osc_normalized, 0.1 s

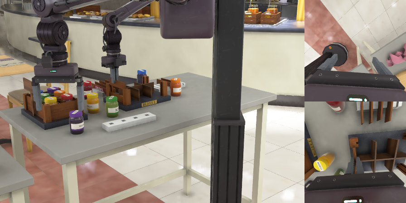R 385 -367 119, 0 1 -100, -74 -67 -1, 5. L 401 422 244, 0 0 -100, 100 -2 0, 110. Base. Camera 45 1484 586, 8 -95 -29, -100 -8 -2

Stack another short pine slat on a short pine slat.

[0.000, 0.001, -0.024, 0.000, 0.000, 0.000, 1.00, 0.000, 0.000, 0.000, 0.000, 0.000, 0.000, -1.00, 0.000, 0.000, 0.000]
